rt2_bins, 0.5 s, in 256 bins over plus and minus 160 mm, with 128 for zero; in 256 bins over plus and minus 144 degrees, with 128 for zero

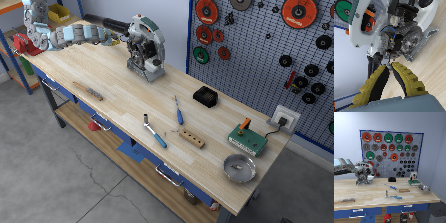R 471 295 279, -24 77 -59, 68 -30 -67, 6. Base. Camera 1727 -373 1150, -53 44 -73, 65 76 -1

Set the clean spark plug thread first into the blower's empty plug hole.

0 132 168 152 127 106 153 255 128 128 128
